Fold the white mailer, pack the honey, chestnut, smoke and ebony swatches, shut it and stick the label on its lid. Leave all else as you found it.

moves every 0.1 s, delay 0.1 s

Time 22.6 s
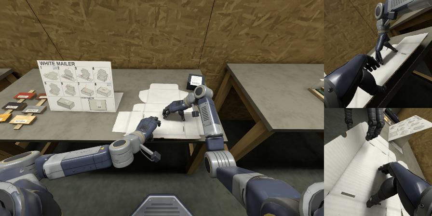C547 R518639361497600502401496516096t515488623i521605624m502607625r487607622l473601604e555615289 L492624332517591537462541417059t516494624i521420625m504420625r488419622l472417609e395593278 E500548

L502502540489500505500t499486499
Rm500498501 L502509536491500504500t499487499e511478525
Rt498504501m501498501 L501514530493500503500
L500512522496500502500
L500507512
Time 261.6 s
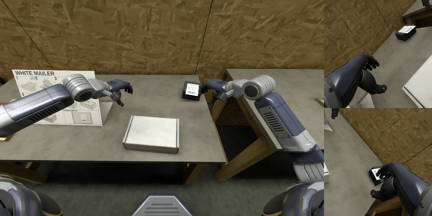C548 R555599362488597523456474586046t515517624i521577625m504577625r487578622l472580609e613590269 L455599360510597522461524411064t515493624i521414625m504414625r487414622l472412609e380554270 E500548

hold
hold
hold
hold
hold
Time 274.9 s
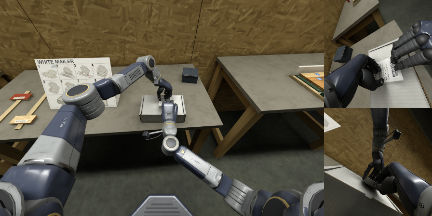C548 R505615363500553585500415553000t515539624i522550625m504551625r488550620l472549610e570625262 L502619380485599491406484469021t515473624i521437625m504436624r487433622l472431610e441561316 E500548

Li500493501m500495502
Rt500505498i499496498m500498499 Lm500494502
Rt501500500i500499500m500499500
Rt500498500i500502500m500502500r500502500l500502500 Li500493502
Rt500497500i500503500m500503500r500503500l500503500 Li500493502m500494503
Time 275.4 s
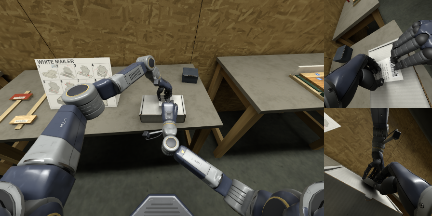C548 R505615363500553585500415553000t515538624i522550625m504551625r488550620l472549610e570625263 L502619380485599492406483469022t515473624i521435625m504435624r487433622l472431610e441562316 E500548

Rt500496500i500504500m500505500r500505500l500505500 Li500492502m500493503
Rt500493500i500510500m500509500r500508500l500512500
Rt500492500i500509500m500508500r500509501
Rt500493500l500506500
Rl500504500 Li500492502
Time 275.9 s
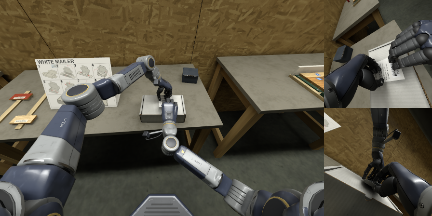C547 R505615363500553585500415553014t515531624i522559625m504560625r488559621l472561609e570625263 L502619380485599492406484469023t515473624i521435625m504435625r487433622l472431610e441561316 E500548

Lm500493503
R501499498 Li500491501
R501497496i499501500m500501500 Li500491501
R501496495t499501499 Lm499492503
R501495494 L499506498m499492503
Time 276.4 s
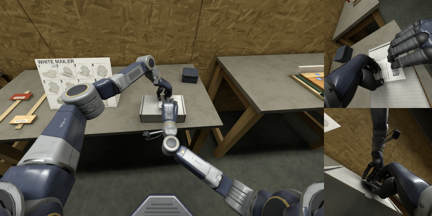C548 R505614362500553585500415553020t516526625i521562625m504562625r488562621l473564610e571625262 L502619380485599492406484469023t515473624i521434625m504435625r487433622l472431610e441561316 E500548

R500493492t499502499
R500492488
R499492483t499503500 Lm499491503
R500494480498500500500t500503500e497505483
R501499476496500500500e495506476
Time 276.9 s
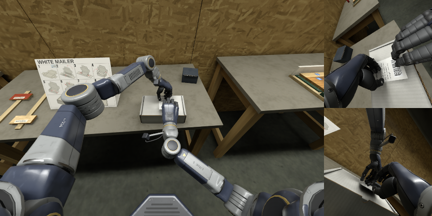C547 R505611358500553585500415553019t515529624i521563625m504563625r488562621l473565610e569627258 L502619380485599492406484469025t515473624i521432625m504434625r487433622l472431610e440561316 E500548

R501504472494500500500t500502500e498504475 Li501495501e501499500
R500506469493500501500e510499490
R500509467492500500500
R500509474493500500500 Li501496501m500493503
R501505488
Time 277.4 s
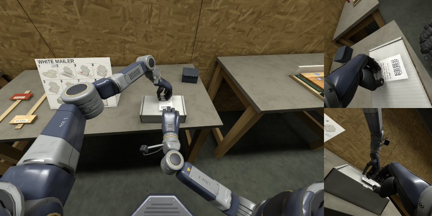C547 R505613342499562579500421562016t515531624i521563625m504563625r488562621l473565610e574627251 L502618380486599492406484469025t515473624i521432625m504433625r487433622l472431610e441561316 E500548

hold
Li500496501
hold
Li500497501
hold
R500500501
hold
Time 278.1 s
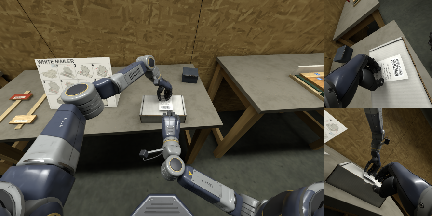C547 R506614338499564577500423564016t515531624i521563625m504563625r488562621l473565610e575626252 L502618380486599492406484469024t515473624i521433626m504434625r487433622l472431610e440561316 E500548

Li500497501
R500500500 Lm499492503
hold
R500503500 Li500498501
R502519503497500500500
R504534506494500499500
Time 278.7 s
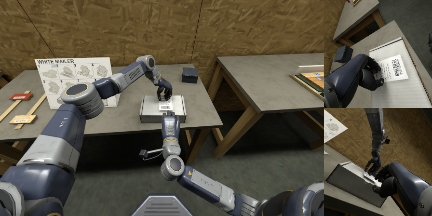C547 R505616339499564576500424564016t515531624i521563625m504563625r488562621l473565610e575626252 L502618380486599492406484469024t515473624i521433626m504434625r487433622l472431610e441561316 E500548

R504536508494500500500
R504531510495500500500e502499498 L498507498
R502520512e496502496 L498507493m500491502
R500509512e493503497 L498507487
R499503506e495502498 L498508482i501498500
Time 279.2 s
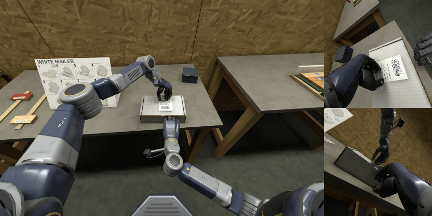C548 R507632344500571571500429571016t515531624i521563625m504563625r488562621l473565610e577625252 L502618379486599492406484469025t515473624i521433626m503432625r487433622l472431610e439561316 E500548

R500500501e499501499 L498508481m501494503
Re500500499 L498508480i501498500m501496502
Rm500500501 L498508481m501497502
L498508481m501497502
Rm500501501 L498508481i500499500m501498502e491500498
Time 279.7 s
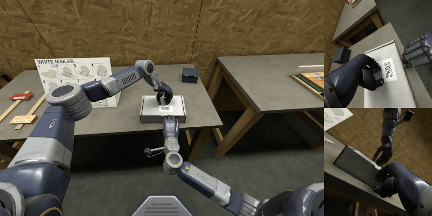C548 R507633345500571571499429571016t515531624i521563625m504562625r488562621l473565610e576626252 L502619371486599493406484469026t515473624i521433626m504431625r487433622l472431610e431561314 E500548

L498508482e492500498
L498507482m501497503e491501497
L498507482i500499500e491500497
L498507483m500496503
L498507488i501500500
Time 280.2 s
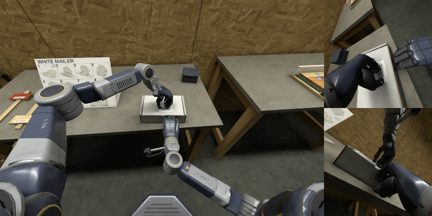C548 R507632345500571571499429571016t515531624i521563625m504562626r488562621l473565610e576626252 L502619364486599493406484469024t515473624i521433625m504434625r487433622l472431610e425559313 E500548

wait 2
Li500500501m500494503
hold
Rm500502500 Li499499501m500493503
R500500498t500495500i500505500m500507499r499506500l500505500 L498505496t500504500i499495500m500489502r500496500l500496500
R500498489t500486500i500513500m500514499r500513500l500514500 L498497497t500512500i499485500m501484502r501490500l500488500
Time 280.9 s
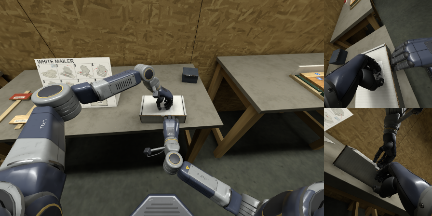C548 R507632345500571571500429571016t515531624i521563625m504562625r488562621l473565610e576626252 L502619362486599492406484469023t515473624i521434626m504435625r487433622l472431610e424559312 E500548

R502493480t500479500i500520500m500521499r500520500l500519500 L498485498499500501500t500520500i500475499m501468500r501483500l499480500
R512481475t500478500i500521500m500519500r500517501l500519500 L495469497500499499500t500519500i500479499m501470498r501485500l501486500
R523469475m500514500r500514500 L487459494501498498500t500512500i500490500m500488498r500487500
R530465480499497500500m500507501r500509500l501505499 L471468489503496495500i500499500m499503499l501497499e464487483
R535466488497494500500l500502499e546470501 L456483484504494493500m499508500e447496472
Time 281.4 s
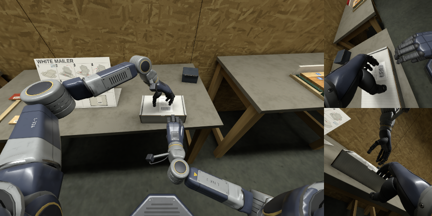C548 R512624335499570571500429570065t515507624i521587625m504587625r488585622l472588609e587621255 L499607360487599492407485468074t515494625i521409625m505402625r488414622l473412610e420554310 E500548

R539470498495492499500l500502499 L449492482505493491500e443505464
R542473506494489498500 L449494482505492491500
R544474511494487498500 L450494482505492491500
R545475512493486499500l500501500e547432474 L450495482505493491500e460518449
R545475512493486499500e536431469 L450495482504493492500e467518445
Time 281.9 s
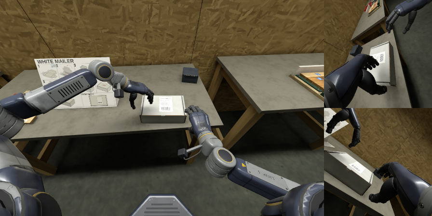C548 R534608336489577563485436575070t515504624i521589625m504590625r488590622l473591608e616595252 L474601351503600502411504454070t515496624i521410625m504410625r488411622l473409609e391558288 E500548

R541476511494488500500e525429474 L450495482504493491500e472521446
R524484506496493501500e513453487 L449495482505493491500e480523443
R507494502 L452496484505493492500e487523447
R501500500500500500500 L471498490
L492499496500499499500
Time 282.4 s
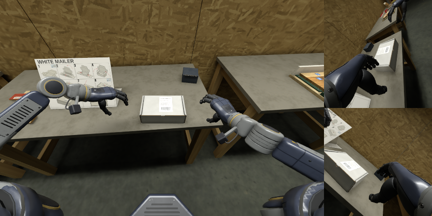C548 R550599341479582553471443577070t515504624i521589625m504590625r488590622l473592608e628567242 L447599342519597514421524444070t515496624i521410625m504410625r488411622l473409609e377570257 E500548

hold
L501500500
hold
R499500498
hold
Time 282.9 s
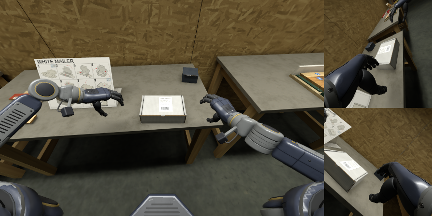C548 R550599341480582553471443577070t515504624i521589625m504590625r488590622l473592608e628567242 L444598342520597514421524443070t515496624i521410625m504410625r488411622l473409609e377570255 E500548

L499499498
hold
hold
hold
hold
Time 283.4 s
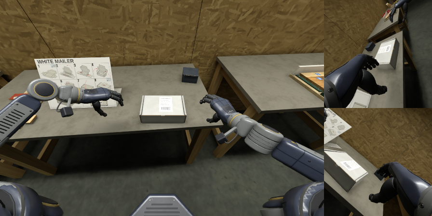C548 R550599341480582553471443577070t515504624i521589625m504590625r488590622l473592608e628568242 L444598341520597514421524443070t515496624i521410625m504410625r488411622l473409609e377570255 E500548

hold
hold
hold
hold
hold
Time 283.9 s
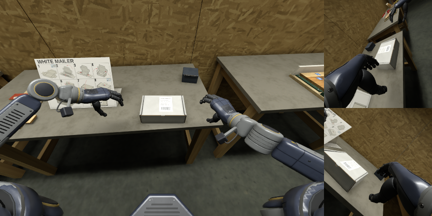C548 R550599341480582553471443577070t515504624i521589625m504590625r488590622l473592608e628568242 L444598341520597514421524443070t515496624i521410625m504410625r488411622l473409609e377570255 E500548

done
